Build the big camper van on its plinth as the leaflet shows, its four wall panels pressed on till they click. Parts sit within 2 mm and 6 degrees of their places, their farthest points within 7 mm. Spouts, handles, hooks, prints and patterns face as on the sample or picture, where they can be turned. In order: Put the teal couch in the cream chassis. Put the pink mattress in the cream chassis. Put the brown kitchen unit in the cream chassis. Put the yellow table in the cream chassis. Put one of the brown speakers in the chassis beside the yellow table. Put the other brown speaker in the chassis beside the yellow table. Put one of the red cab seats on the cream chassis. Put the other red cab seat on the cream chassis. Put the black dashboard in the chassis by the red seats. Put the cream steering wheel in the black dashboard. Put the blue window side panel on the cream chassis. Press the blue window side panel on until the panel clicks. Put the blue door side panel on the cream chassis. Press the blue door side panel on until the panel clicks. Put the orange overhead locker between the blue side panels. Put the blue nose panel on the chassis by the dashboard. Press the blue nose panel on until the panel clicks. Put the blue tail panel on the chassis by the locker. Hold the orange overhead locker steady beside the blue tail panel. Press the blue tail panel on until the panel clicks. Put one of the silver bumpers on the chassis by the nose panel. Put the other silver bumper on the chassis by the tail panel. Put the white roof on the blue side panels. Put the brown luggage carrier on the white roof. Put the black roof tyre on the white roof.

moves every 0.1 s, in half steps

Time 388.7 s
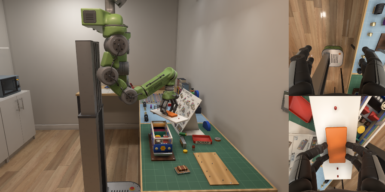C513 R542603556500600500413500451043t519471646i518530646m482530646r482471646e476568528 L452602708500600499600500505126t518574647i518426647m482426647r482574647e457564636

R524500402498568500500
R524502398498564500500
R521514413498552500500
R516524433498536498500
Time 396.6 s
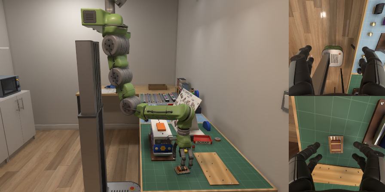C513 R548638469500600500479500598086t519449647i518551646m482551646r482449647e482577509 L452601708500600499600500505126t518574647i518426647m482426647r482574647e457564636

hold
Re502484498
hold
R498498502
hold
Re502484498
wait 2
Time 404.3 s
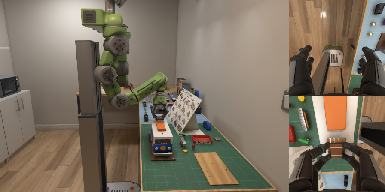C513 R526612557499600500400499497028t519477646i518521646m482521646r482478646e463574522 L452602708500600499600500505126t518574647i518426647m482426647r482574647e457564636

R498512498t500509498i500487496m500487496r500514496
R500510498t500511497i500484495m500484495r500517495
R500506498m500483494r500517494
Rt500509497i500485495m500485495r500515495
Rt500507498i500488496m500487496r500512496
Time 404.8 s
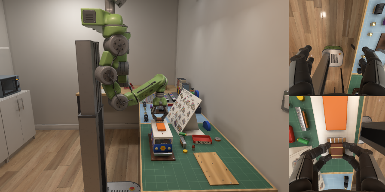C513 R525613557499600500400499497027t519478646i518521646m482521646r482479646e462575522 L452602708500600499600500505126t518574647i518426647m482426647r482574647e457564636

Rt500506498i500490497m500489497r500510497
Rt500504499i500493498m500493498r500507498
Rt500501499i500497499m500497499r500502499
Rt500499500i500501500m500500499r500499500
Rt500499500m500501500r500499500
Rt500498500i500501500m500501500r500498500
Rt500498500i500502500m500502500r500497500
Rt500495500i500506500m500506500r500494500
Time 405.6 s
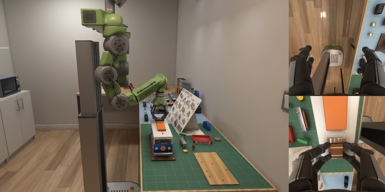C513 R526613557499600500400499497033t519475646i518524646m482524646r482476646e462575522 L452602708500600499600500505126t518574647i518426647m482426647r482574647e457564636

Ri500507500m500507500r500493501
Ri500507500m500507500r500492501
Ri500503500m500502500r500496500
R500498498t500499500r500499500
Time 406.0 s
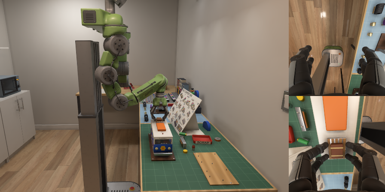C513 R526614557499600500400499497043t519471646i518531646m482531646r482469646e462575522 L452602708500600499600500505126t518574647i518426647m482426647r482574647e457564636

R498486498i500499500r500501500
R498472498
R498468500r500501500
R498474498
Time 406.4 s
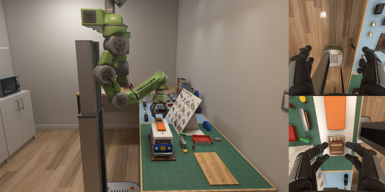C513 R525608557499600500400499497043t519471646i518530646m482530646r482470646e463573522 L452602708500600499600500505126t518574647i518426647m482426647r482574647e457564636

R500484498
hold
hold
hold
R498490498t500493500i500506500m500506500r500494500
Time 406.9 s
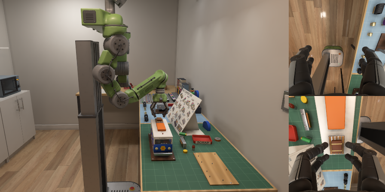C513 R526607557499600500400499497043t519471646i518530646m482530646r482470646e463571522 L452602708500600499600500505126t518574647i518426647m482426647r482574647e457564636

R498480498t500488500i500512500m500511500r500488500
R498478498t500484500i500517500m500516500r500484500
R500480498t500488500m500513500r500487500
R500488498
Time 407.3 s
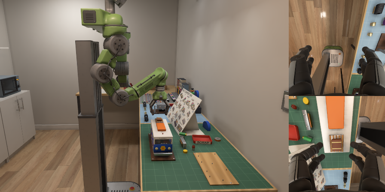C513 R525603557499600500400499497074t519455646i518545646m482544646r482456647e463568522 L452602708500600499600500505126t518574647i518426647m482426647r482574647e457564636

Ri500503500
hold
hold
B500502500
B501506500
